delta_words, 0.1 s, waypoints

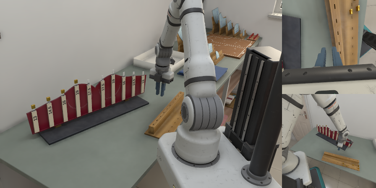R 121 627 1237, 0 100 0, 84 1 -54, 15. Base. Camera 768, 2 46 89, 100 -4 0

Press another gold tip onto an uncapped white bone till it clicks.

R right 54 down 15 away 11 cw 1 B500500500
